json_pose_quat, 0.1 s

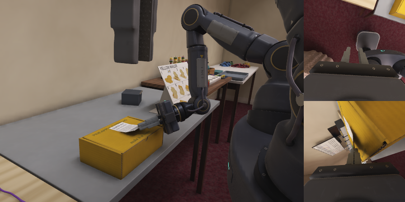R 464 -120 109, 74 60 -30, -41 6 -91, 0. L 291 310 387, 0 0 -100, 0 -100 0, 25. Base. Camera 201 497 396, 34 -90 -28, -93 -36 5
{"right": {"position": [0.464, -0.120, 0.109], "rotation": [0.568, -0.663, 0.457, -0.169], "gripper": 0.000}, "left": {"position": [0.291, 0.310, 0.387], "rotation": [0.001, -1.000, 0.002, -0.001], "gripper": 0.025}, "base": [0.000, 0.000, 0.000]}

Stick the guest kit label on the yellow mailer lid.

{"right": {"position": [0.463, -0.119, 0.107], "rotation": [0.568, -0.664, 0.456, -0.169], "gripper": 0.014}, "left": {"rotation": [0.000, -1.000, 0.002, -0.001]}}
